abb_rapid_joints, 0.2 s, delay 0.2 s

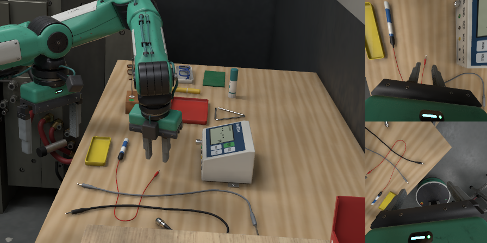R joints 110 15 -89 86 -71 97 -107, 572 13 158, 0 0 -100, 0 -100 0, 110. L joints -61 146 57 87 110 -90 156, 633 271 59, -10 23 -97, 93 38 0, 30. Torso joints 421. Camera 1460 -709 659, -57 73 -37, 77 63 6
T_ROB_R: MoveAbsJ [109.8,14.5,-88.9,85.6,-71.4,97.4,-107.5], vmax, fine, tool0;
T_ROB_R: g_MoveTo 110.0;
T_ROB_L: MoveAbsJ [-60.6,146.4,56.7,87.2,109.6,-90.2,156.3], vmax, fine, tool0;
T_ROB_L: g_MoveTo 30.3;
Set_torso [421.5];

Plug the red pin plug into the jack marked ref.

T_ROB_R: MoveAbsJ [109.7,14.6,-88.9,85.7,-71.5,97.3,-107.4], vmax, fine, tool0;
T_ROB_L: MoveAbsJ [-63.3,145.4,56.1,89.2,107.2,-87.4,157.8], vmax, fine, tool0;
T_ROB_L: g_MoveTo 22.0;
Set_torso [422.5];
